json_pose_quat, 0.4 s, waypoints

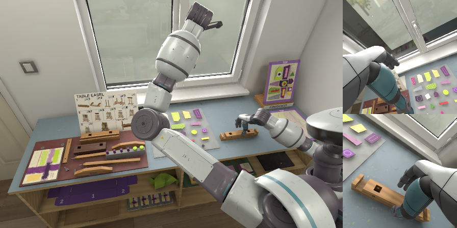R 687 -281 81, 0 1 -100, 97 -24 0, 56, tips 21 20 153, 30 96 154, 6 97 154. L 786 139 652, 0 0 -100, -100 0 0, 119, tips 21 14 152, 30 -130 154, 6 -130 154. Base. Camera -36 579 1112, 68 -31 -67, -39 -92 2
{"right": {"position": [0.687, -0.281, 0.081], "rotation": [0.002, -0.788, -0.616, -0.003], "gripper": 0.056, "thumb": [0.021, 0.020, 0.153], "index": [0.030, 0.096, 0.154], "middle": [0.006, 0.097, 0.154]}, "left": {"position": [0.786, 0.139, 0.652], "rotation": [0.002, -0.707, 0.707, 0.001], "gripper": 0.119, "thumb": [0.021, 0.014, 0.152], "index": [0.030, -0.130, 0.154], "middle": [0.006, -0.130, 0.154]}, "base": [0.000, 0.000, 0.000]}

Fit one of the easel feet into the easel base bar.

{"right": {"position": [0.687, -0.283, 0.097], "gripper": 0.057, "thumb": [0.021, 0.019, 0.152]}, "left": {"position": [0.788, 0.148, 0.638], "rotation": [0.002, -0.705, 0.709, 0.001], "thumb": [0.021, 0.011, 0.152], "index": [0.030, -0.127, 0.154], "middle": [0.006, -0.127, 0.154]}}
